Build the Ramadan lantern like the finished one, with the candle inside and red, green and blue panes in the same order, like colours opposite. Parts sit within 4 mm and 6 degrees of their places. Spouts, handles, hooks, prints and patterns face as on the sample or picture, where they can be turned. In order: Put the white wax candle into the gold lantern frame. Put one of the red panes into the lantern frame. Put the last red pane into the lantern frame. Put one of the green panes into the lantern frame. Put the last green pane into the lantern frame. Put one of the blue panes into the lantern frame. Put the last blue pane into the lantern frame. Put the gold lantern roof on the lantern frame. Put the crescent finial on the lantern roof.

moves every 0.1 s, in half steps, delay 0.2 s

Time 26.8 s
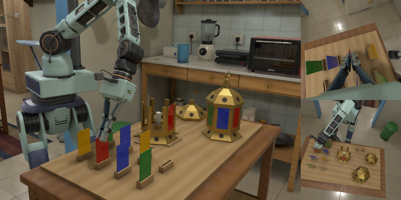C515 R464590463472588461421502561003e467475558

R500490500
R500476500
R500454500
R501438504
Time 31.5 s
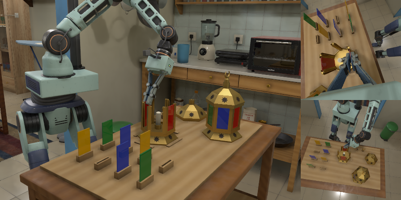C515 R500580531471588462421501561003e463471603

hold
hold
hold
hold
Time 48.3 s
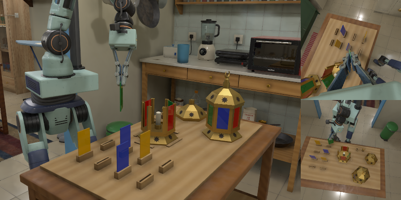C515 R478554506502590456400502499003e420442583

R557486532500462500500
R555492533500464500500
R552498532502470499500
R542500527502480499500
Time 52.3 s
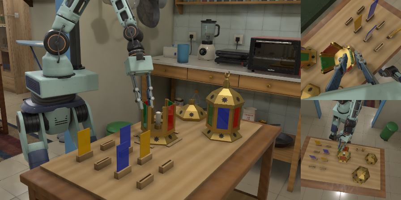C515 R497580518519589459408502462028e443452587

R499460492
R496450482500504500500
R489454459498514501500
R485468437499524503500
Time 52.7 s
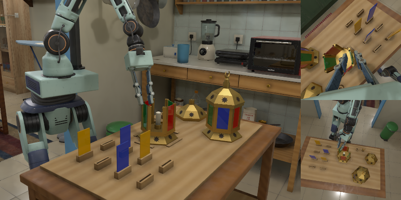C515 R497572516518589459407502463028e437449586

R484480421499532503500
R480488418498536501500
R478492418496538500500
R479496420496536501500
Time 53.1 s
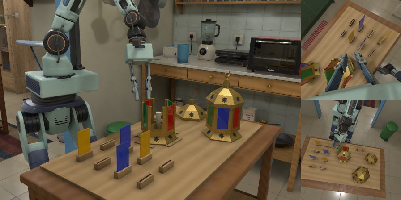C515 R493567500508589456401501484028e442451583

R480498418496536501500
R481500420496536501500
R479504420496536501500
R480506418496536500500
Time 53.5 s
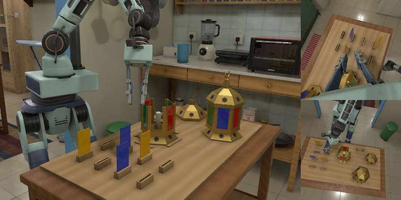C515 R488566483494588454401500512028e453458577

R480510418496536500500
R479516420496538501500
R481526426496536501500
R483534430496534500500
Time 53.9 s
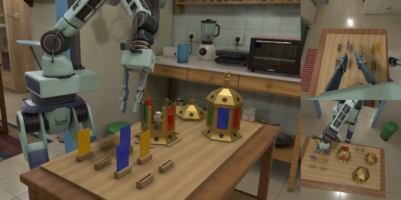C515 R484568465480587456408499539028e464469567

R486544444496530500500
R488552457497524499500
R494546477498512501500
R497530492498504501500
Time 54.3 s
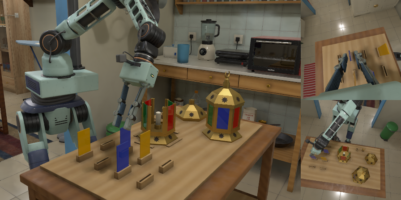C515 R481576453471587459419500558028e470479557

R502512499
R502504499
hold
hold
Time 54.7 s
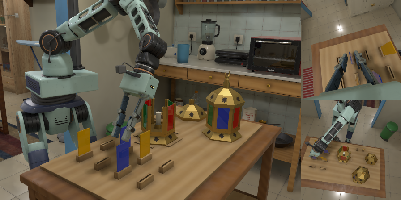C515 R480582451469586460421500561028e473486553

hold
R502508499
R504516499
R505526496499498498500
R505532496
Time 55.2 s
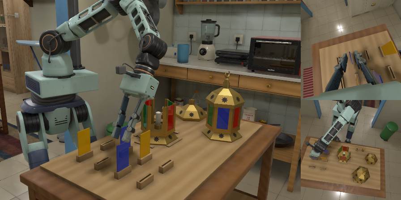C515 R480584451469586460421500561028e474487553

R501530497
R502518499
R500508500
hold
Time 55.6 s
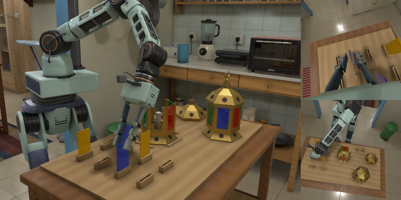C515 R481589450470586459420501560028e475490552

hold
R500500500500500500472
hold
hold
hold
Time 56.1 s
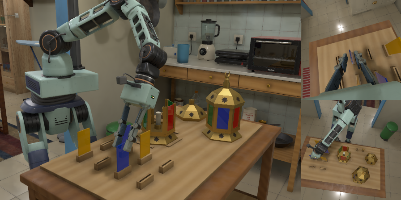C515 R481590450470586459420501560025e475490552

hold
hold
hold
hold
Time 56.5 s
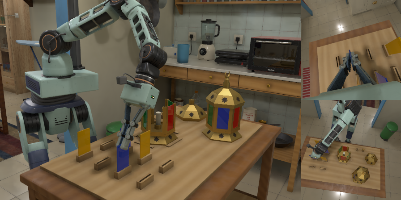C515 R481590450470586459420501560003e475490552

R500488500
R500472500
R501448502500496500500
R501434504498490501500
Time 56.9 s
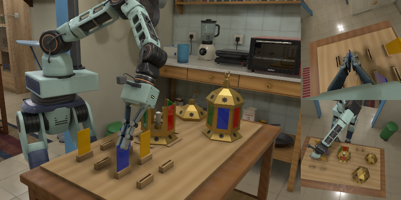C515 R481588450470586459420501560003e474488552

R503434508500478500500
R506444511500468500500
R507450514500462500500
R509458518500462500500
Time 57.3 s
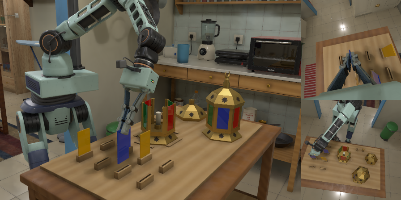C515 R482575451476586455413501550003e468476557

R511462519500462500500
R513464523501462502500
R515466529501462502500
R514468531502462499500
